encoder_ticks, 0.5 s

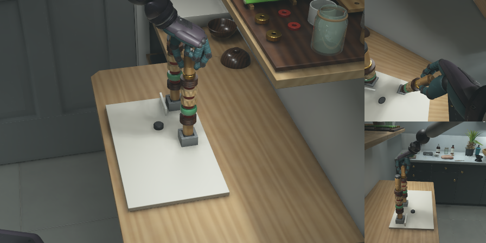R joints -13 33 0 88 -1 22 2, 646 147 261, -1 0 -100, 98 20 -1, 20, tips 14 30 124, 24 63 125, 6 65 125, -10 42 57, -21 42 51. Torso joints 767. Base. Camera 815 -1092 1061, -12 78 -62, 99 15 1
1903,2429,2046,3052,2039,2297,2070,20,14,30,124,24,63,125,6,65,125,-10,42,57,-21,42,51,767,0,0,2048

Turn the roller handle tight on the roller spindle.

1491,2586,1560,2919,1999,2598,2822,5,17,51,117,22,53,121,6,54,121,-10,42,56,-21,42,51,766,0,0,2048
